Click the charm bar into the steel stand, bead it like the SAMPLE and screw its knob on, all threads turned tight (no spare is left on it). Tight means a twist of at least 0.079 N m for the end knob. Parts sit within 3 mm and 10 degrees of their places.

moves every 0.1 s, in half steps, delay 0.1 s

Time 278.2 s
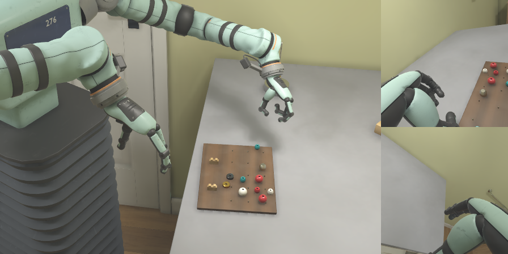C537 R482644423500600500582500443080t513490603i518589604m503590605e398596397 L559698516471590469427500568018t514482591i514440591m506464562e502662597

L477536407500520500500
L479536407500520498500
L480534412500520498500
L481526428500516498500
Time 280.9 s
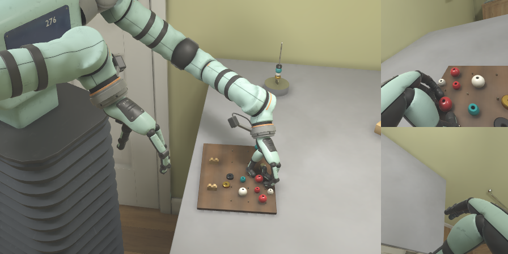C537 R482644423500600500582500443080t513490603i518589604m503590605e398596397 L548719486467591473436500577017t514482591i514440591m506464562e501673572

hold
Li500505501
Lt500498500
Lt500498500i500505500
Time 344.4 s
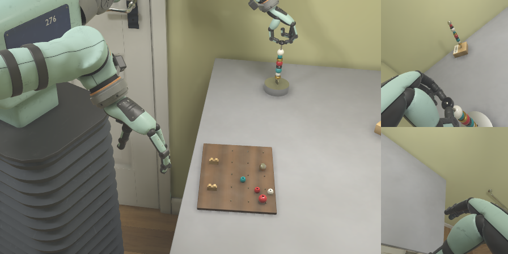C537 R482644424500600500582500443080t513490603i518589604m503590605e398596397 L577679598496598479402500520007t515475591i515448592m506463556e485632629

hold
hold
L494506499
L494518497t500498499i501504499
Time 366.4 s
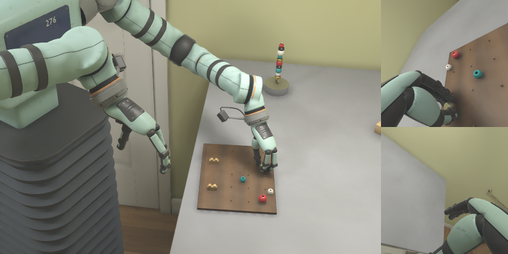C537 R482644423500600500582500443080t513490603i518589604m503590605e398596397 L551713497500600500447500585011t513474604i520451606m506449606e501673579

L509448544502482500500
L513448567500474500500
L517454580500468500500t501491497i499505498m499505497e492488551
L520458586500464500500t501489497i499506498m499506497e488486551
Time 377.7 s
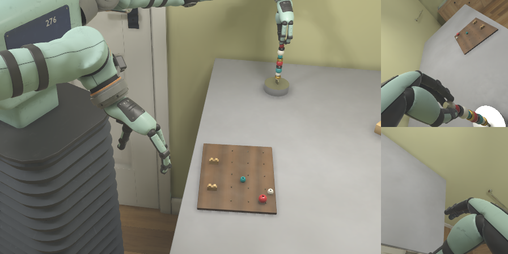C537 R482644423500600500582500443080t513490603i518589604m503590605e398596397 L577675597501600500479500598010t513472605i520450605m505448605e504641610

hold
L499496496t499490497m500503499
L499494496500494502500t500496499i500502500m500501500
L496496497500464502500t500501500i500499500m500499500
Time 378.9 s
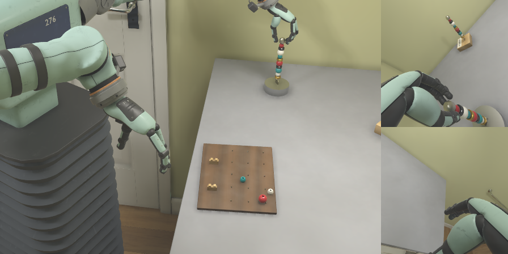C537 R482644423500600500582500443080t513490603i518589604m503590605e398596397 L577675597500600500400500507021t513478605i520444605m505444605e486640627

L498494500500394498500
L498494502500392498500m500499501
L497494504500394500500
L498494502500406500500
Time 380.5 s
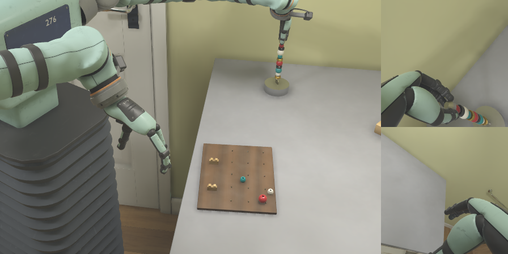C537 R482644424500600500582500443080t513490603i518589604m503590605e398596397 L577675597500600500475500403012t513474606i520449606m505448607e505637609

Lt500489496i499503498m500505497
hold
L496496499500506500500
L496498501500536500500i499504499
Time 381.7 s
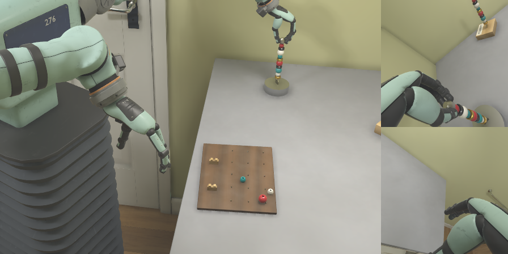C537 R482643424500600500582500443080t513490603i518589604m503590605e398596397 L577675597499600501400499506010t513472604i520449605m504448605e486640627

L498500500498606500500
L498498500498608500500e546522457
L498498500498606500500
L498498498498596500500
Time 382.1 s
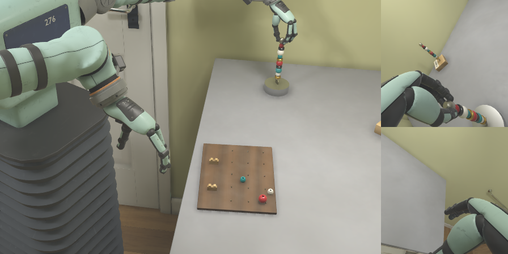C537 R482644424500600500582500443080t513490603i518589604m503590605e398596397 L577675597500600500436500577010t513472605i520449605m504449605e495644619

L498498498500580500500
L497498495500548500500
hold
Lt499488496
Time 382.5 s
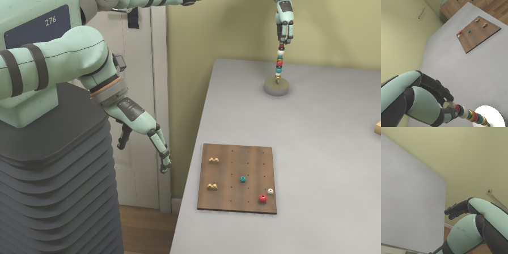C537 R482644423500600500582500443080t513490603i518589604m503590605e398596397 L577675597501600499479501598010t513472605i520450605m504449605e504640610

hold
hold
L498496498t499493498i500503499m500503499
L498494498500494500500t500499500i500501500m500501500
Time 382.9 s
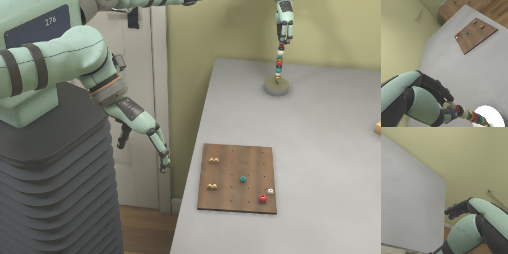C537 R482643424500600500582500443080t513490603i518589604m503590605e398596397 L577675597500600500479500598010t513473605i520450605m504449605e504640610

L498494498500464500500t500501500i500499500m500499500
L496496497500430500500t500501500i500498500m500498500
L496496499500408500500t500501500i500497500m500497500e431518564
L496496501498398498500t501501500i500497500m500497500
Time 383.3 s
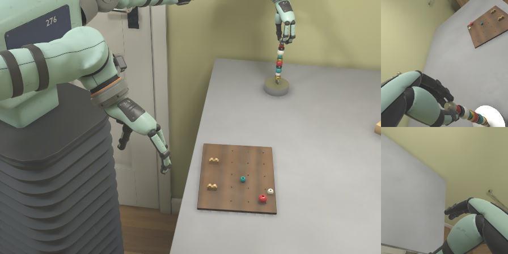C537 R482644423500600500582500443080t513490603i518589604m503590605e398596397 L577675597500600501453499588014t512476605i520449605m504448605e497642617

L496496499498396498500t501503499i500496500m500496500
L496496497498394498500e471466532
L498496498500394498500t500502500
L498496498500394500500i500499500m501499500
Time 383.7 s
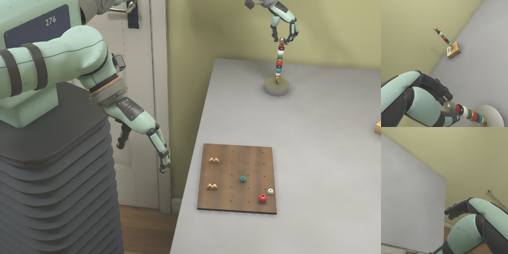C537 R481643424500600500582500443080t513490603i518589604m503590605e398596397 L577675597500600501404499527020t513478604i520445605m504444606e486638628

L498498500498394500500i500499500e534472479
L500494502500394498500
L498494502500392498500
L498494502500394498500
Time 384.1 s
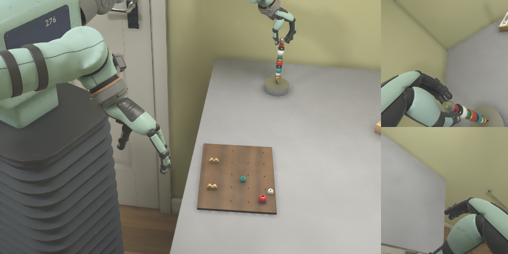C537 R482644424500600500582500443080t513490603i518589604m503590605e398596397 L577675597500600500420500440023t513479605i520444605m505443606e495632621

L498494500502404500500
L496494497502420500500
L496494497500454500500
hold
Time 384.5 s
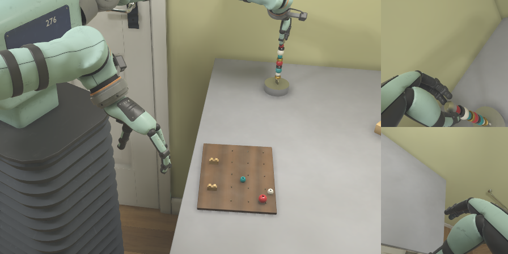C537 R482644424500600500582500443080t513490603i518589604m503590605e398596397 L577675597500600500470500405023t513479605i520443605m505443606e504634612

hold
hold
Lt499495500i500502500m500503500
Lt499493500i500505500m500506500
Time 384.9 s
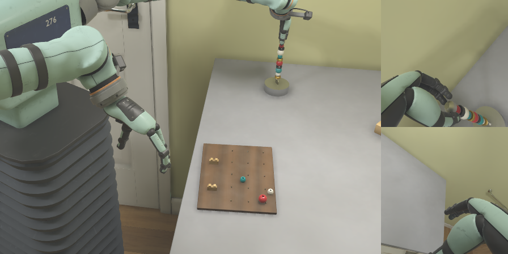C537 R482643424500600500582500443080t513490603i518589604m503590605e398596397 L577675597500600500475500403023t513479605i520443605m505443606e505634610

hold
Lt500493500i500505500m500506500
Lt500499499i500505500m500501499
Li500505500m500501499
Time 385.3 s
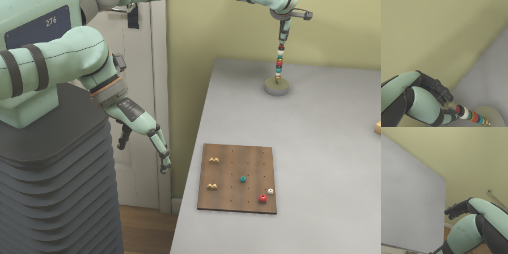C537 R482644423500600500582500443080t513490603i518589604m503590605e398596397 L577675597500600500475500403013t512474605i520448605m506448606e505634610

Lt501493498i499501499m500504498
Lt501487497i499502499m500505499
L496496499500506500500m500505499
L496498499500536500500i499503499
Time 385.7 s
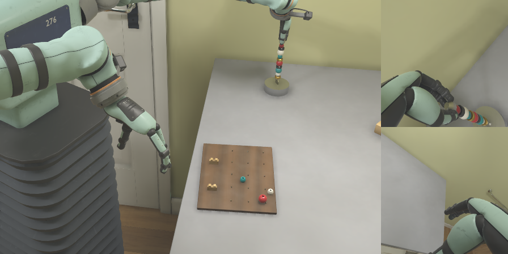C537 R482644424500600500582500443080t513490603i518589604m503590605e398596397 L577675597500600500475500403012t512474605i520449605m506449605e505634610

L496502499500568500500i499504499m499505498
L496502501500590500500t501488496i499505498m499506497e448496556
L498502502500602500500t501487496m499507497
L498502500500608500500i499506498
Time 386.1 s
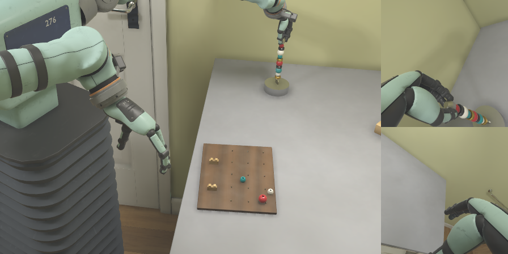C537 R481643423500600500582500443080t513490603i518589604m503590605e398596397 L577675597500600500428500431010t513472605i520449605m505449605e494632622

L498500498498608500500t500487496m500506498
L498500498498608500500e459526528
L498500500498608500500
L498500500500606500500
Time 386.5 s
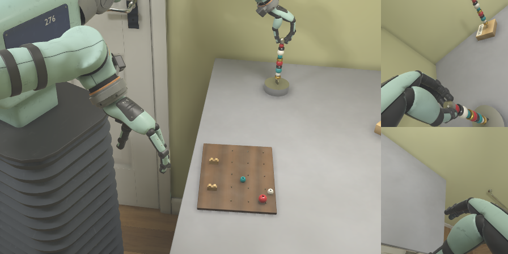C537 R481644424500600500582500443080t513490603i518589604m503590605e398596397 L577675597500600501400500496010t512472605i520449605m505449606e487633628

L498500500500606500500
L498500500498608500500e544536456
L498500498498606500500
L498500498498596500500
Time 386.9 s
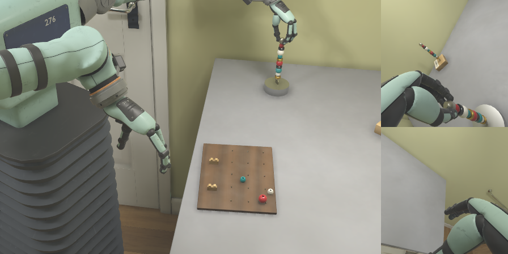C537 R482644423500600500582500443080t513490603i518589604m503590605e398596397 L577675597500600501436500577010t512472605i520449605m505449606e494641620

L498498498498580502500
L497498495500548502500
hold
hold
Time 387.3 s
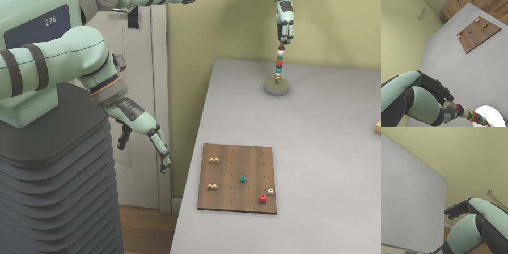C537 R482644423500600500582500443080t513490603i518589604m503590605e398596397 L577675597500600499479501598010t513472605i520449605m505449606e504639610

hold
hold
L497496495t500492498i500503499m500504499
L497496495500494500500t500499500i500501500m500501500
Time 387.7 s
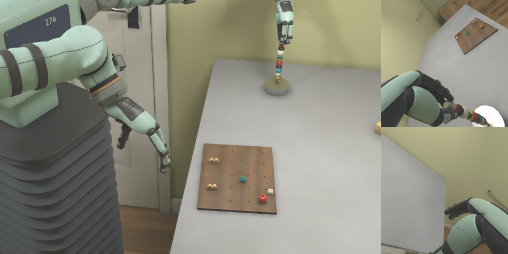C537 R482643424500600500582500443080t513490603i518589604m503590605e398596397 L577675597500600500479500598010t513472605i520449605m505449606e504639610

L496496497500464500500t500501500i500499500m500499500
L496496499500430500500t500501500i500498500m500498500
L496496499500408500500t500501500i500497500m500497500e431510566
L496496499498398498500t501501500i500497500m500497500
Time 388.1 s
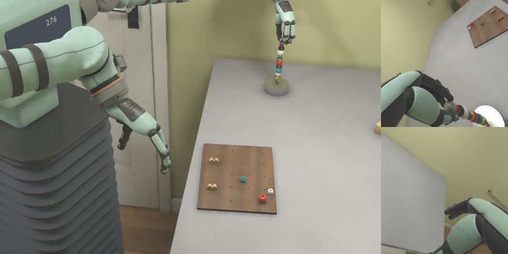C537 R482644423500600500582500443080t513490603i518589604m503590605e398596397 L577675597499600501453499588014t512475605i520448605m505448606e497640618

L496496497498394498500t501504499i500495500m500496499
L498494498498394498500t501503499i500497500e473452530
L498496498498394498500
L498498498500394498500
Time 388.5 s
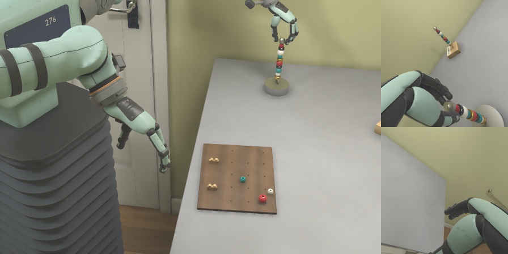C537 R482643424500600500582500443080t513490603i518589604m503590605e398596397 L577675597499600500402499518021t513478605i520444605m505444605e486631629

L498496500500394498500
L498494502500392498500
L498494502500392498500
L498494502500396498500
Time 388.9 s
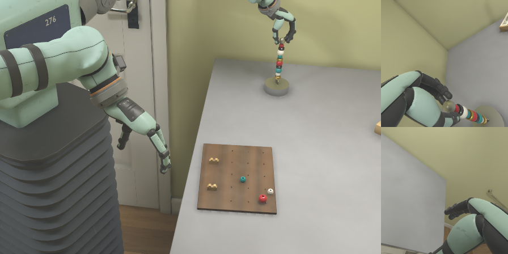C537 R482644423500600500582500443080t513490603i518589604m503590605e398596397 L577675597500600500414500448022t513479604i520444605m505443605e493626624

L496494499500406500500
L496494497502420502500
L496494497502454500500
L496496497502486500500
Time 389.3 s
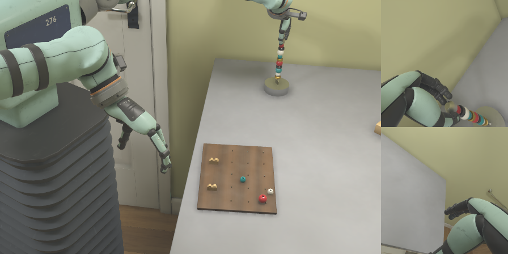C537 R482644424500600500582500443080t513490603i518589604m503590605e398596397 L577675597500600500473500404022t513479604i520444605m505443605e505632611

hold
hold
Lt500497500i500503500m501502500
L498496498t500494500i500505500m501504500
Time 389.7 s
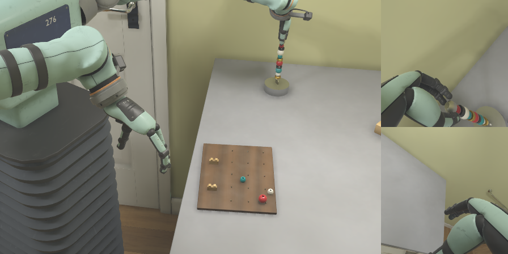C537 R482643424500600500582500443080t513490603i518589604m503590605e398596397 L577675597500600501476501403022t513479604i520444605m505443605e505632610

Li500505500m500504500
Lt500495500i500505500m500505500
Lt500501500i500505500m500505500
Lt500499500i500501500m500501500
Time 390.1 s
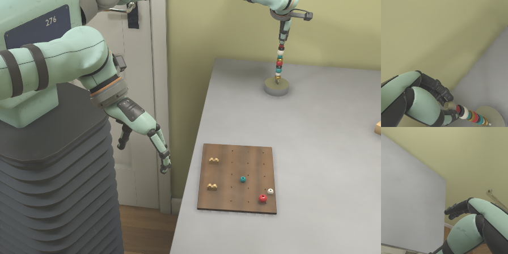C537 R482644423500600500582500443080t513490603i518589604m503590605e398596397 L577675597500600501475501403013t513474605i520449606m506448605e505632610

Lt500494498i499502499m500501499
Lt501489497i499503498m499502498
L496496499500506500500t501487496i499505498m499504498
L496498499500536500500
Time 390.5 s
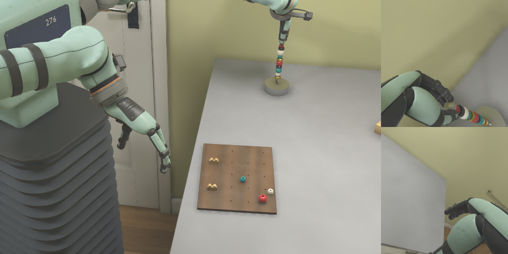C537 R482644424500600500582500443080t513490603i518589604m503590605e398596397 L577675597500600501475500403012t513473604i520449605m505448605e505632610

L496500501500568500500t501491498i499504499e462496547
L496500501498590500500i499505499
L496500501498602500500t500490497
L496500499500608500500i499506498e441476553
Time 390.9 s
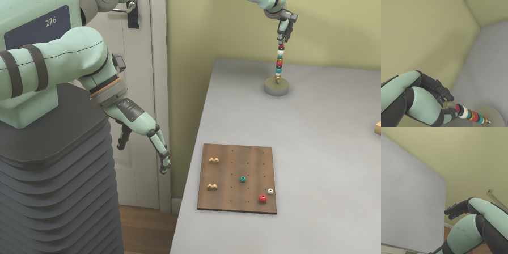C537 R482644423500600500582500443080t513490603i518589604m503590605e398596397 L577675597500600500435500424011t514473604i520449605m505449605e498630619

L498500500500608500500
L498500500498608500500e463520528
L498500500498608500500
L498498500500606500500
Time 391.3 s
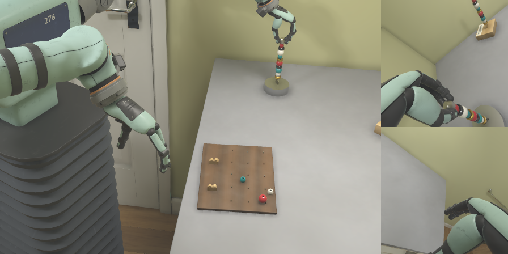C537 R481644424500600500582500443080t513490603i518589604m503590605e398596397 L577675597499600500400499506010t513472604i520450605m504448605e486630629

L498498500500606500500
L498500500498608500500
L498500500498606500500
L498498498498596500500
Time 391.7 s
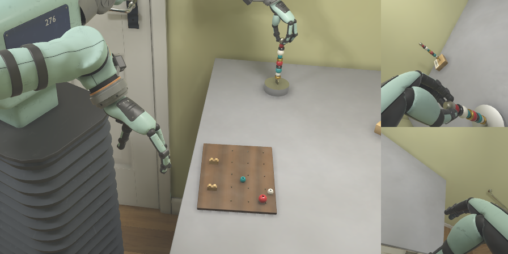C537 R482644424500600500582500443080t513490603i518589604m503590605e398596397 L577675597500600501428499570010t513472604i520450605m505449605e490638624

L496498497498582500500
L496498497500548500500
L497498495502516500500
hold
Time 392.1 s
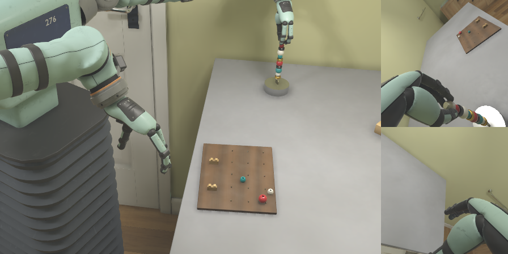C537 R482644424500600500582500443080t513490603i518589604m503590605e398596397 L577675597501600499479501598010t513473604i520450605m505449605e503638611

hold
hold
L498496498t499494498i499503499m500502499
L498496498500494502500t500499500i500501500m500501500
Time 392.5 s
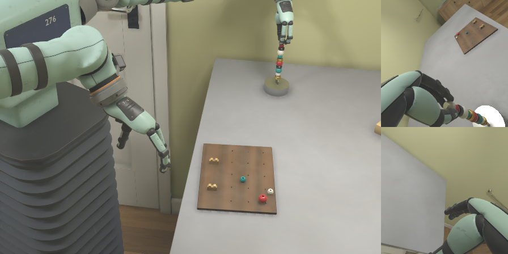C537 R482643424500600500582500443080t513490603i518589604m503590605e398596397 L577675597501600500479500598010t513473604i520450605m505449605e503638611

L496496497500464502500t500501500i500499500m500499500
L496494499500430500500t500501500i500498500m500498500
L496496501500408498500t500501500i500497500m500497500e430502570
L496496499500398498500t500501500i500497500m500497500
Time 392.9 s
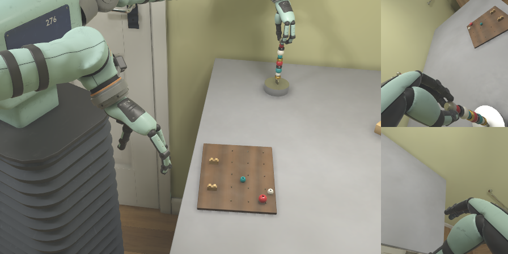C537 R482644423500600500582500443080t513490603i518589604m503590605e398596397 L577675597499600501445499583015t513476605i520448605m505448605e493638622

L496496497498394498500t500502500i500497500
L496496497498394498500i500497500
L496496497498394498500m500498500e499434508
L498498498498394498500
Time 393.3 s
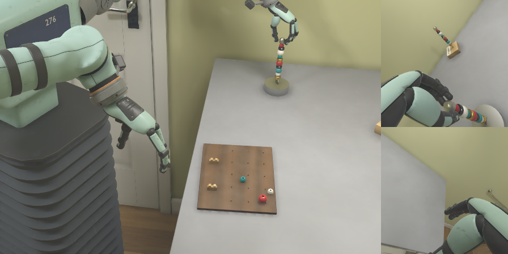C537 R482643424500600500582500443080t513490603i518589604m503590605e398596397 L577675597499600501402499518019t513477605i520445605m505445605e486625629

L500496500500392498500i500499500m501499501
L499494504500392498500
L497494504500392498500m501500500
L498494502500396500500
